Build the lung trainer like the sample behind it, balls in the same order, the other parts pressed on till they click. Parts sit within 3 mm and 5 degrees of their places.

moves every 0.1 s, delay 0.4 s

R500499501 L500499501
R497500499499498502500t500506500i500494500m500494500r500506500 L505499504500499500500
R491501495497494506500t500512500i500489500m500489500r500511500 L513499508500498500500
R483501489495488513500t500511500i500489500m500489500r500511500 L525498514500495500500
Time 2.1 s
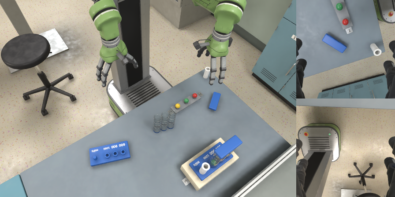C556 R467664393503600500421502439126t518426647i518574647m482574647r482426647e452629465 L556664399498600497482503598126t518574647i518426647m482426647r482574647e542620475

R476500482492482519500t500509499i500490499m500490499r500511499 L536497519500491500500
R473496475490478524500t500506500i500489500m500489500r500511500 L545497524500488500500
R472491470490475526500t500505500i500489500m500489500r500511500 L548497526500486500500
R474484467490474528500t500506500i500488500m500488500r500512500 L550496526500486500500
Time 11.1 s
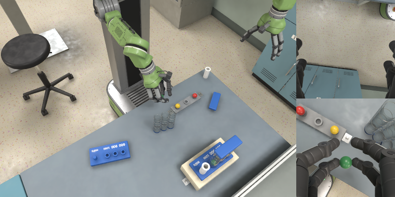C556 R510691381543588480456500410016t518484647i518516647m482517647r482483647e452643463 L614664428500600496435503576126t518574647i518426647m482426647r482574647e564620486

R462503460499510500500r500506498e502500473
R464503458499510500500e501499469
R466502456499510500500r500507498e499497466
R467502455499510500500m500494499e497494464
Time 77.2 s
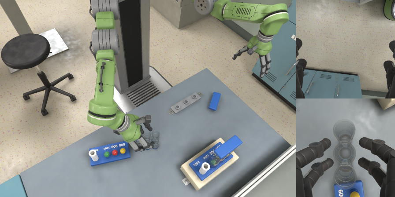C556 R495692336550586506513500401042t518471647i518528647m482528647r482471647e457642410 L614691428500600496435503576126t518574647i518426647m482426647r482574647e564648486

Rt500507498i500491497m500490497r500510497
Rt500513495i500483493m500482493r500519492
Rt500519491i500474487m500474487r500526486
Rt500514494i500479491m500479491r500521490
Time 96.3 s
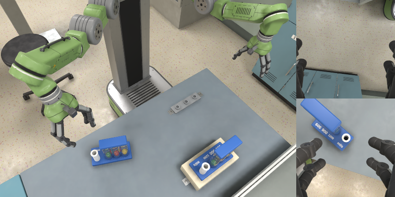C556 R440663329530592473438497421070t519457647i518543647m482543647r482458646e440632416 L614691428500600496435503576126t518574647i518426647m482426647r482574647e564648486

R494504502
hold
hold
hold
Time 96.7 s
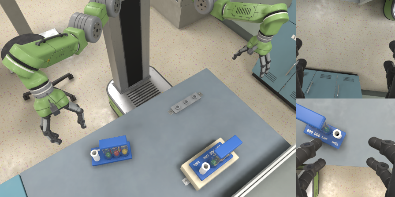C556 R432662330527589464421500439070t519457647i518543647m482543647r482458646e438634421 L614691428500600496435503576126t518574647i518426647m482426647r482574647e564648486

hold
hold
R501498503
hold
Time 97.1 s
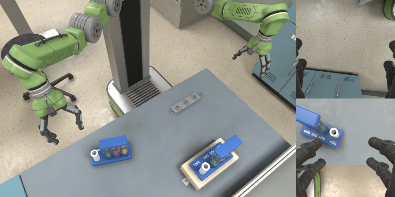C556 R430664330527589463419500442070t519457647i518543647m482543647r482458646e438635422 L614691428500600496435503576126t518574647i518426647m482426647r482574647e564648486

hold
hold
hold
hold
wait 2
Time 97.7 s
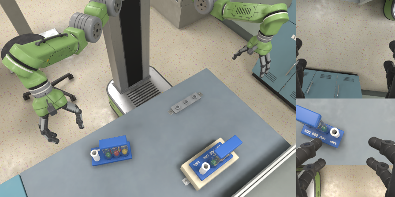C556 R431664330527589463419500442070t519457647i518543647m482543647r482458646e438635422 L614691428500600496435503576126t518574647i518426647m482426647r482574647e564648486

hold
hold
hold
hold
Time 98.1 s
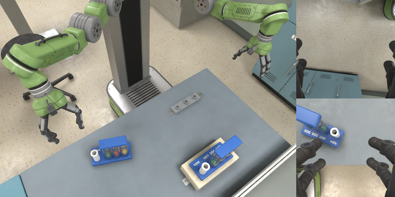C556 R431664330527589463419500442070t519457647i518543647m482543647r482458646e438635422 L614691428500600496435503576126t518574647i518426647m482426647r482574647e564648486

hold
hold
hold
hold
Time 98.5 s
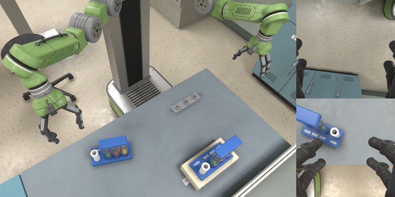C556 R431664330527589463419500442070t519457647i518543647m482543647r482458646e438635422 L614691428500600496435503576126t518574647i518426647m482426647r482574647e564648486

done
